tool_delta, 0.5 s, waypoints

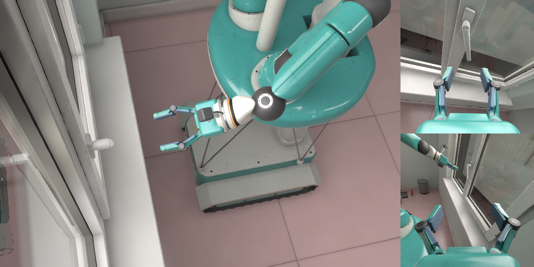R 5 916 1002, -26 16 -95, -93 -29 21, 96. L -25 984 493, -92 37 -11, -23 -30 92, 58. Camera 2168, 5 89 45, 100 -6 0

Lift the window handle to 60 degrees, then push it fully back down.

R500500500 L495502577494515488499
